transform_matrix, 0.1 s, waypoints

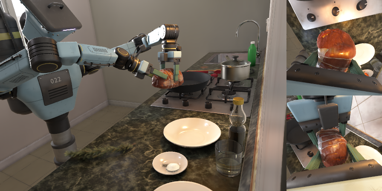R 413 349 204, 47 69 -54, 88 -41 23, 78. L 427 397 189, 4 -18 -98, 98 -20 7, 80. Camera 994 -365 451, -66 67 -34, 73 67 -12
right matrix: 0.064 0.879 0.472 0.413 0.590 -0.415 0.693 0.349 0.805 0.234 -0.545 0.204; gripper: 0.078
left matrix: 0.213 0.976 0.036 0.427 0.962 -0.203 -0.183 0.397 -0.171 0.073 -0.983 0.189; gripper: 0.080

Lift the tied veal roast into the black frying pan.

right matrix: 0.055 0.874 0.483 0.417 0.587 -0.420 0.692 0.348 0.808 0.245 -0.536 0.208; gripper: 0.073
left matrix: 0.213 0.977 0.028 0.426 0.963 -0.205 -0.177 0.396 -0.167 0.064 -0.984 0.191; gripper: 0.072
